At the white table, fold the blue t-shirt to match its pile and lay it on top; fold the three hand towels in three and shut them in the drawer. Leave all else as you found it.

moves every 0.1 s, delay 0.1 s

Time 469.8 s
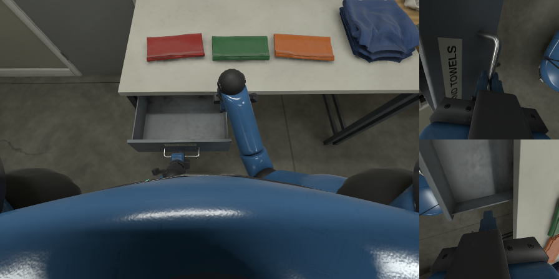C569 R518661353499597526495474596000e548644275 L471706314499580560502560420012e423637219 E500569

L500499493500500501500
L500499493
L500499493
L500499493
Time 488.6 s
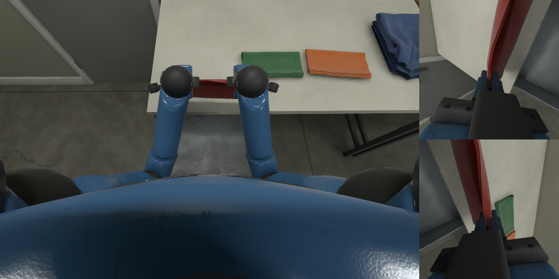C569 R528635360499579561499439579013e551645270 L484636360500579561501561421013e459645271 E500569

R501518475495500500500 L502518475495500500500
R502522476494500500500 L502521476495501500500
R501524479494500500500 L501523479494500500500
R500524483495500500500 L500524483494500500500
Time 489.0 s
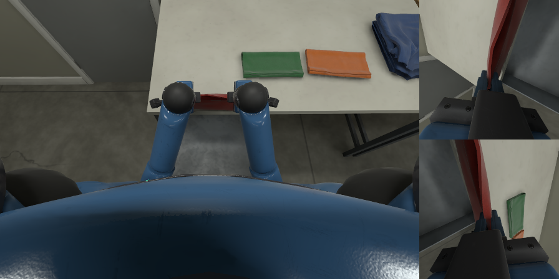C569 R529644349499583555499445583013e554647260 L485644349500583555501555417013e455646262 E500569

R500524488495500500500 L500524488495500500500
R501524493495500500500 L500524493496500500500
R501524497496500500500 L500524497496500500500
R500525499497500500500 L500526499496500500500
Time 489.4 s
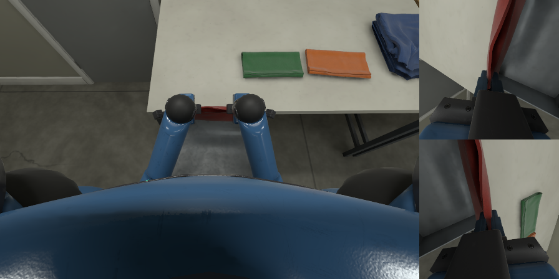C569 R529655345499587549499451587013e557647254 L485655344500587549501549413013e452647257 E500569

R500526499497500500500 L500526499497500500500
R500527499497500500500 L500527498497500500500
R500528498497500500500 L500527498497500500500
R500528498 L500527499498500500500
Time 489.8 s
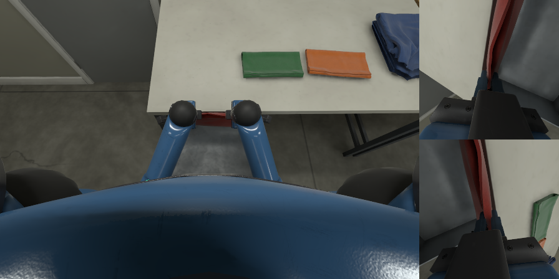C569 R529667344499589545499455589013e558647251 L485667344500590544501544410013e451647253 E500569

R500527498498500500500 L500527498498500500500
R500526497498500500500 L500527497498500500500
R500526496498500500500 L500526496498500500500
R500526494 L499526493
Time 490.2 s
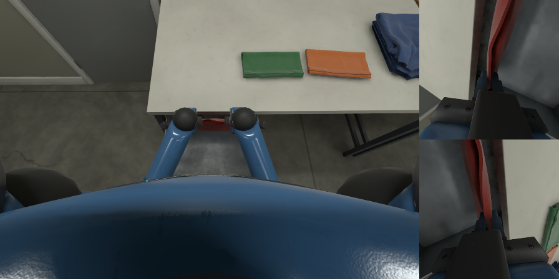C569 R529679343499591542499458591013e560647247 L485679343500591542501542409013e449647250 E500569

R500525491 L500525491499500500500
R500523488 L500523489
R500521486 L500521486
R500520484 L500520483
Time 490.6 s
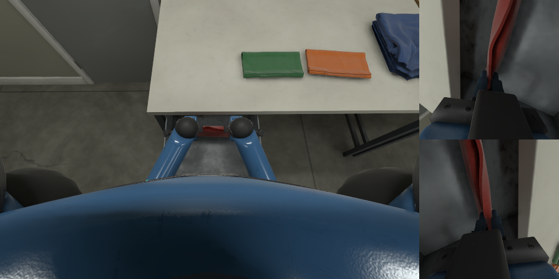C569 R529690339499591542499458591013e563646242 L485690339499591541501541409013e446647245 E500569

R501520482 L500520481
R500518481 L500519481
R500517480 L500518480
R500517479 L499517479
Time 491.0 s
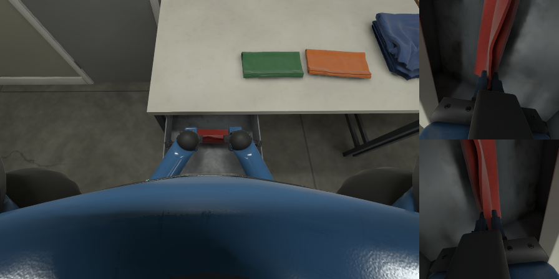C569 R529698331499591542499458591013e567645235 L485699331499591541501541409013e441646239 E500569

R500516479 L500515480
R500513481 L500513481501500500500
R500511483501500500500 L500511482
R500508486 L500508486
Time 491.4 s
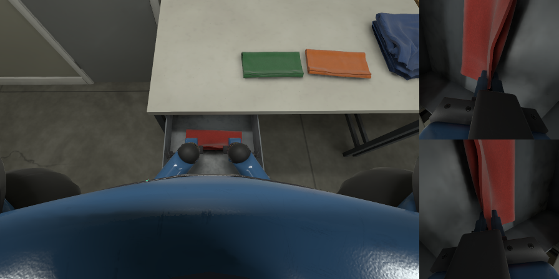C569 R529705323499591542499458591013e572643230 L485705322499591542501542409013e436644234 E500569

R500505491 L500505491
R500503495 L500502496
hold
hold
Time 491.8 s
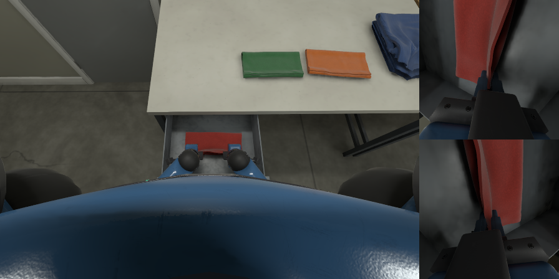C569 R529707319499590543499457590013e574642229 L485707319499591542501542409013e434644234 E500569

hold
hold
R500499499498500500504 L500500498499501500506
R500500498497500500515 L500501497497501500516
R501501496495500500500 L500501495495500499500
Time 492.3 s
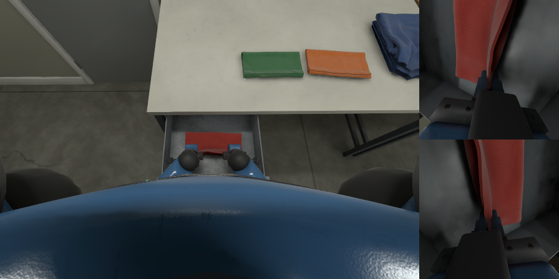C569 R529707319499591541499459591016e573643229 L485707318500591541500541409013e434644234 E500569

R501501495493500499516 L500500494494500499527
R500500495492500499500 L500500494493500500500
R500500494492500500510 L500500495493500500525
R500500494493500500500 L500500495492500500500
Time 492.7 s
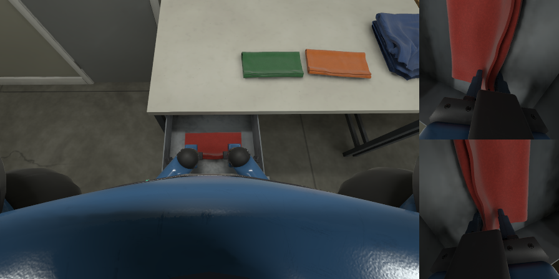C569 R529707317500595531499469595046e571643231 L485707316500595532501532405046e436644234 E500569

R500500494493500500507 L500500494492500500507
R500500495493500500500 L500501494493500500500
R500500495494500500503 L500501495494500500504
R500500496495500500500 L500500497496500500500
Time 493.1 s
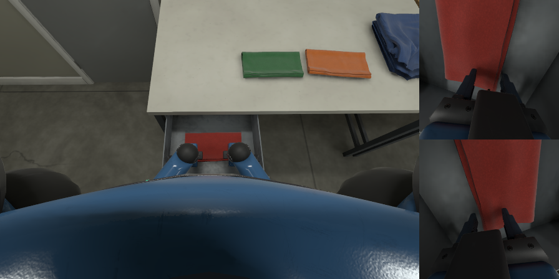C569 R529707314500598521499479598060e569644233 L485708313501598522501522402060e438645236 E500569

R500500498497500500500 L500500498497500500500
R500500499
hold
hold
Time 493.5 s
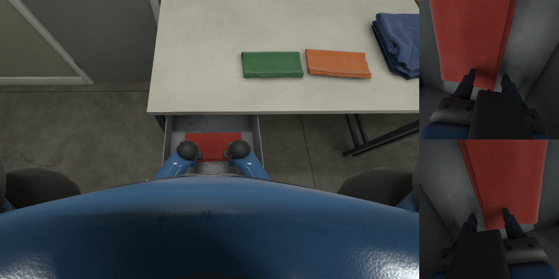C569 R529708313500598518499482598060e569644233 L485708313501598518501518402060e439645237 E500569

hold
R500499501504500500497 L500498501504500500496
R500497502508500500489 L501496502508500500488
R499492502511500500500 L501492501511499501500
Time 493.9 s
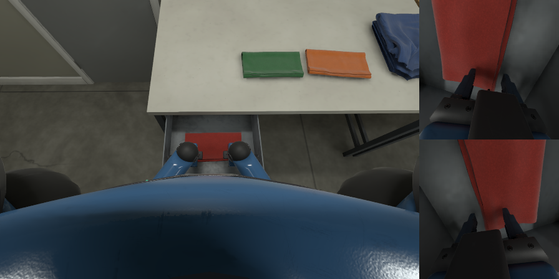C569 R529707313500597523499477597060e570644231 L485707313500597524501524403052e437645235 E500569

R499486502512500501486 L500486502512499501494
R500481500 L500480500508500500500
R500475499 L500475499502500500500
R500466498497500499500 L500466498496500500500
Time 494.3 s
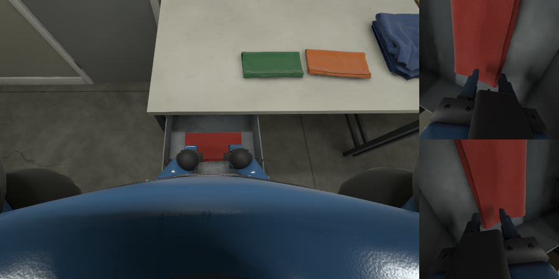C569 R529699314499594534499466594046e574642228 L485699313499594534501534406046e433643233 E500569

R500458497494500499500 L500458498494500500500
R500455497494500500500 L500454497494500500500
R500455498495500500500 L500455498495500500500
R500456505499500500500 L500457505499500500500
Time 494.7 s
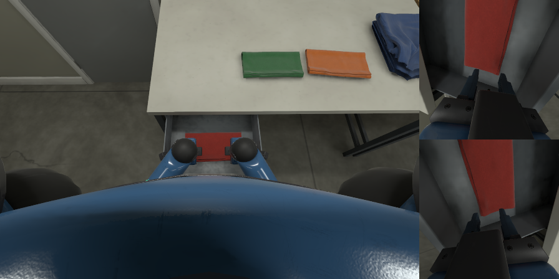C569 R529680312499596527499473596046e571644232 L485679312500596527501527404046e437645236 E500569

R500458514503500500500 L500458513502500501500
R500460523505500500500 L500460523505500501500
R500463530506500500503 L500463531506500500503
R500469535506500500500 L500469534506500500500
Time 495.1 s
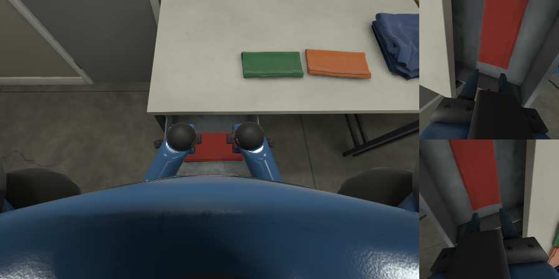C569 R529662322499594533499467594046e564646242 L485662321500594533501533406046e445647246 E500569

R500477536504500499500 L500477536505500500500
R500486536 L500486536
R500492536 L500492536
R500495539 L501495539499500501500
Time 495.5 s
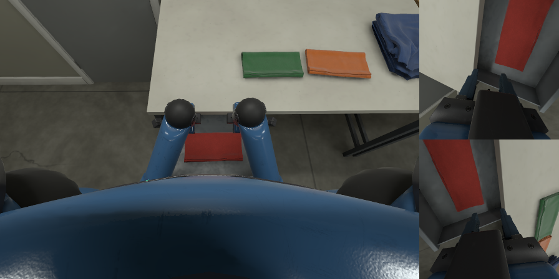C569 R529655338500593536499464593049e556647257 L485655337500593537501537407049e454647259 E500569

R500496541499500500500 L501496541498500501500
R500497543497501500500 L500497543498500500500
R500497544497500500500 L500497544498500499500
R500498544498500500500 L500498544498500500500
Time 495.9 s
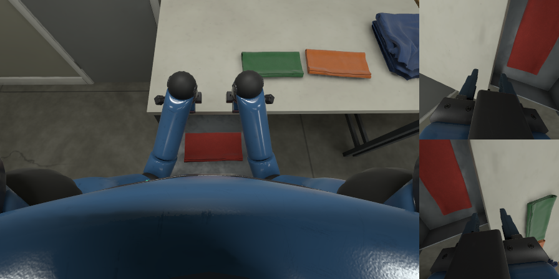C569 R529654356500595533499467595049e550644275 L485653356500594533501533406049e460643276 E500569

R500499543498500500500 L500499543497499500500
R500499541497500500500 L500499541497499500500
R499500540497500500500 L499500540497500500500
R498502540497500500500 L498503540497500500500
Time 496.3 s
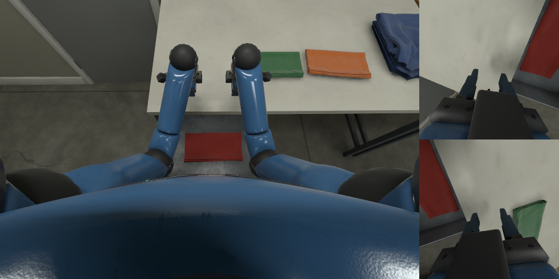C569 R529654375500596528499472596049e547637292 L485653375499596528501528404049e463637292 E500569

R497504540497500500500 L498504539497500500500
R496506540496499500500 L497505539496500500500
R496507539496499500500 L496507538496499500500
R496507536496500500500 L496507535496499500500
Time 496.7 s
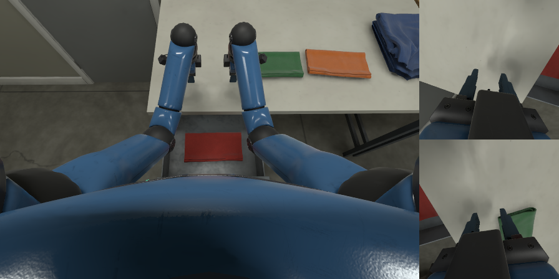C569 R528656393500598521498479598049e545627308 L483656392499598522502522402049e465627307 E500569

R496506530497500500500 L497506530497500499500
R497505522498500500500 L498505522498500499500
R497503515499500500500 L499504514498500500500
R498501507 L500501507
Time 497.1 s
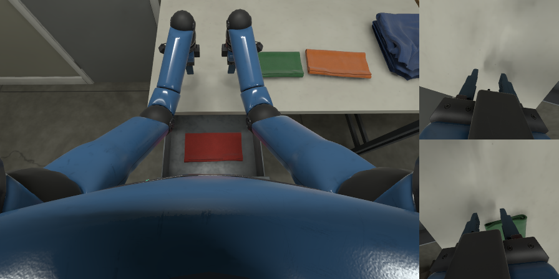C569 R526659404500599517498483599049e543618317 L482659402499599517502517401049e465618316 E500569

hold
L500500499
R500500500
hold
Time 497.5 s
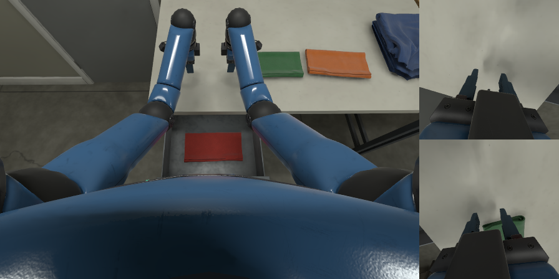C569 R526659404500598517498483598049e543618318 L482659403499599517502517401049e465618317 E500569

hold
B500495500
B500485500
B500473500
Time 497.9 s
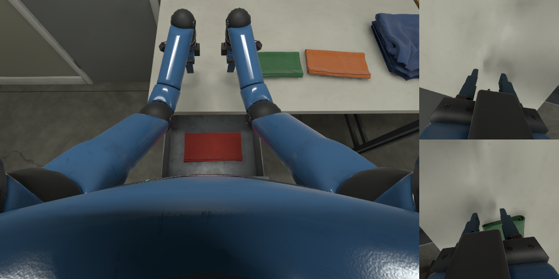C569 R527659404501598517498483598049e545618318 L483659403500599517502517401049e467618317 E500569

B500463500
B499454500
B499448500
B499443500
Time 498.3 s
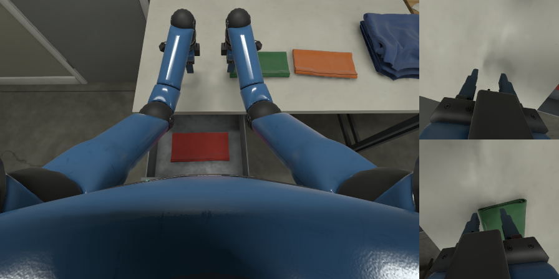C569 R526659404500598517498483598049e543618318 L482659403499599517502517401049e465618317 E500569

B499440500
B499439500
B500440500
B500443500
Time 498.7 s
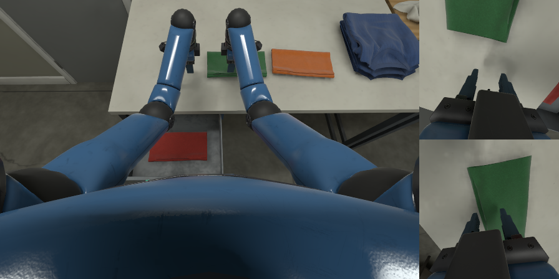C569 R526659404500598517498483598049e543618318 L482659403499599517502517401049e465618317 E500569

B499448499
B499455499
B499463500
B500473500
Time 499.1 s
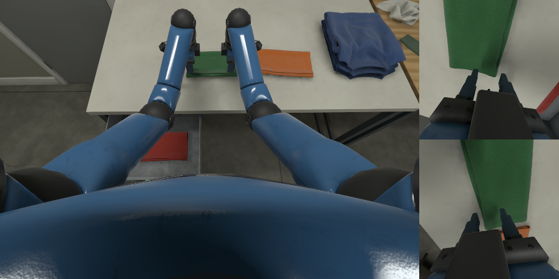C569 R526659404500598517498483598049e542618318 L482659403499599517502517401049e464618317 E500569

B500483500
hold
hold
hold
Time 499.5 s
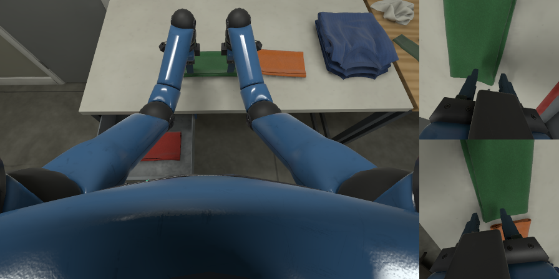C569 R526659404500598517498483598049e543618318 L482659403499599517502517401049e465618317 E500569

hold
hold
hold
hold
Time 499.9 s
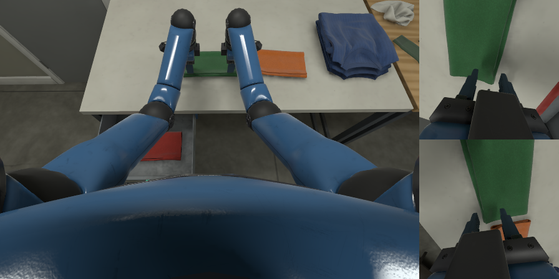C569 R526659404500598517498483598049e543618318 L482659403499599517502517401049e465618317 E500569

hold
hold
R498504500 L498504501
R498509501 L498509502
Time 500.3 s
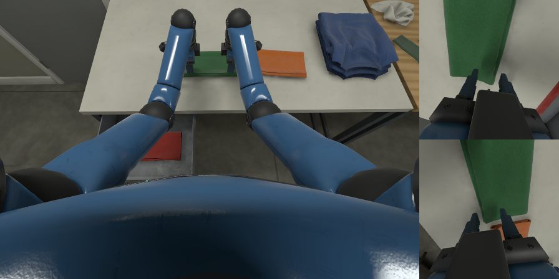C569 R526659404500598517498483598049e543618318 L482659403499599517502517401049e465618317 E500569

R498514502 L497514502
R497517502 L497518502
R498518501 L498518502
R499516500 L499515501
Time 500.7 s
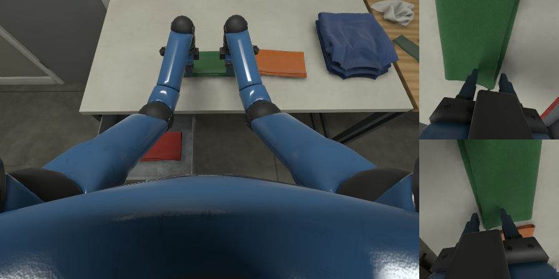C569 R525667405500599517498483598049e543618318 L481667404499599517502517401049e464618317 E500569

R500512500 L500512499501500500500
R501507500 L500508499
R501503499
R500501499 L500501500
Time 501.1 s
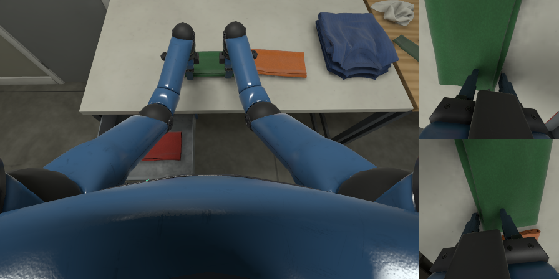C569 R525671405500598517498483598049e543618317 L481671404499598518502518402049e464619316 E500569

hold
hold
hold
R500502500 L500500500
R500504501 L500501500
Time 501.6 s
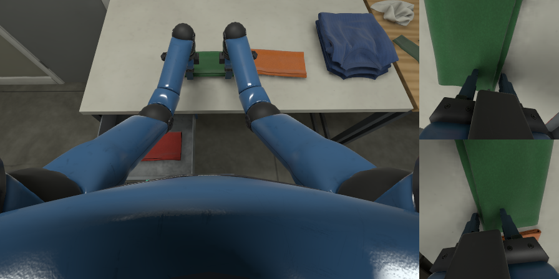C569 R525671405500598517498483598049e543618317 L481671404499598518502518402049e464619316 E500569

R500505501 L500502500
R500505501
R500506501 L500501500
R500507501500500500493 L500502501500500500492
